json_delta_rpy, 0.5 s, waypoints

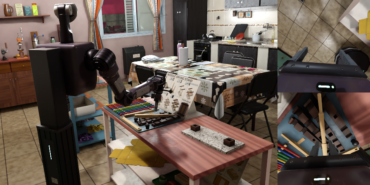R 575 -262 93, -7 15 -99, -90 -43 0, 32. L 386 463 65, 13 9 -99, 0 -100 -9, 110. Base. Camera -1013 -1063 725, 83 49 -27, 49 -87 -5

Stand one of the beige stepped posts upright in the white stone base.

{"right": {"position": {"x": 1.3, "y": -0.2, "z": -48.3}, "rotation": {"roll": 1.1, "pitch": 0.6, "yaw": -0.4}}, "left": {"position": {"x": 0.1, "y": 0.0, "z": -0.1}}, "base": {"forward": -0.1, "left": -0.1, "turn_left": 0.0}}
